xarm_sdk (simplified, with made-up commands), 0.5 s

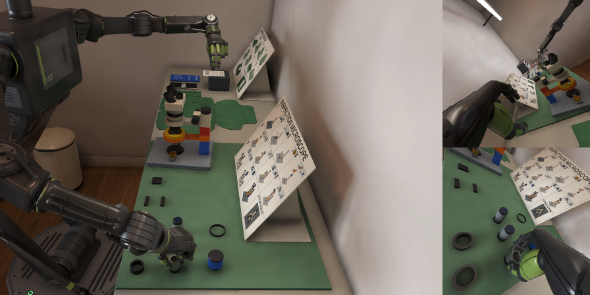R 559 -351 43, 0 0 -100, 54 84 0, 21, tips 15 30 124, 24 66 125, 6 66 125, -10 40 61, -21 39 55. L 505 433 276, 19 -47 -86, -32 80 -51, 51, tips 15 -14 124, 24 -80 125, 6 -80 125, -10 -41 66, -21 -39 59. Base. Camera 735 -935 778, -11 83 -54, 98 17 6
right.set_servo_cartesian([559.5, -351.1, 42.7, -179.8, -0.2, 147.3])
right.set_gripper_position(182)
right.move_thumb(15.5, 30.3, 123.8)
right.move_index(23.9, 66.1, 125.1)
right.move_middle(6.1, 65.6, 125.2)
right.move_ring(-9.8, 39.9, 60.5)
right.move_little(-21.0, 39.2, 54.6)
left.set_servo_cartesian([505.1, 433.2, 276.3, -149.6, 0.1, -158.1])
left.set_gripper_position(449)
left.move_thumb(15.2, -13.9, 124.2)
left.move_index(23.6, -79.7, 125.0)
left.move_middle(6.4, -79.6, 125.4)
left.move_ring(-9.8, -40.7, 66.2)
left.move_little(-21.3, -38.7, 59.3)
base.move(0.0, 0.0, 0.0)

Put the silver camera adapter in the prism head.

right.set_servo_cartesian([558.4, -347.0, 76.5, -179.8, -0.1, 147.3])
right.set_gripper_position(49)
right.move_thumb(16.9, 45.2, 119.0)
right.move_index(22.7, 58.4, 123.1)
right.move_middle(6.0, 58.0, 122.7)
right.move_ring(-9.8, 41.2, 56.8)
right.move_little(-21.3, 40.6, 51.9)
left.set_servo_cartesian([504.9, 433.3, 276.3, -149.6, 0.1, -158.1])
left.set_gripper_position(450)
left.move_thumb(15.2, -14.0, 124.3)
left.move_index(23.7, -79.5, 125.0)
left.move_middle(6.4, -79.3, 125.4)
left.move_ring(-9.8, -40.7, 66.4)
left.move_little(-20.6, -38.8, 58.9)
base.move(0.0, -0.1, 0.0)
